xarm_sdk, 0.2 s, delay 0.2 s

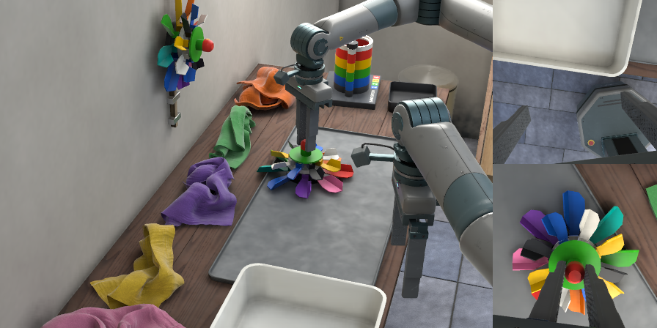R 625 -411 95, 0 0 -100, 52 -86 0, 26. L 492 232 227, 0 0 -100, 0 -100 0, 128. Camera 720 1313 1048, 2 -86 -51, -100 -3 0
right.set_servo_cartesian([624.7, -411.1, 94.5, 180.0, 0.1, 31.1])
right.set_gripper_position(175)
left.set_servo_cartesian([492.1, 231.6, 227.3, -179.9, 0.1, 0.0])
left.set_gripper_position(850)

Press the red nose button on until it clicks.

right.set_servo_cartesian([624.8, -411.3, 98.7, 179.9, 0.1, 31.1])
right.set_gripper_position(0)
left.set_servo_cartesian([492.1, 231.2, 227.3, -179.9, 0.0, 0.0])
